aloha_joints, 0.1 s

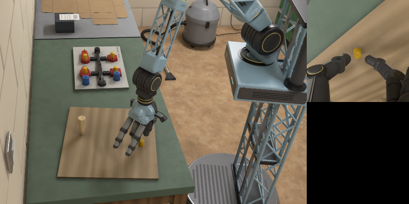R joints -24 41 12 118 -21 24 -1, 529 321 925, 0 0 -100, 58 81 0, 32, tips 0 -28 176, 30 122 159, 0 27 178, -30 124 157. Torso joints 620. Base. Camera 540 1535 2031, -3 -79 -61, -100 -3 9
[-0.422, 0.715, 0.217, 2.053, -0.365, 0.412, -0.026, 0.21, 0.000, -0.028, 0.176, 0.030, 0.122, 0.159, 0.000, 0.027, 0.178, -0.030, 0.124, 0.157, 0.620, 0.000, 0.000, 0.000]

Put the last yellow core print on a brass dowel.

[-0.428, 0.730, 0.209, 2.051, -0.370, 0.399, -0.022, 0.21, 0.000, -0.029, 0.176, 0.030, 0.126, 0.156, 0.000, 0.027, 0.178, -0.030, 0.124, 0.157, 0.620, 0.000, 0.000, 0.000]
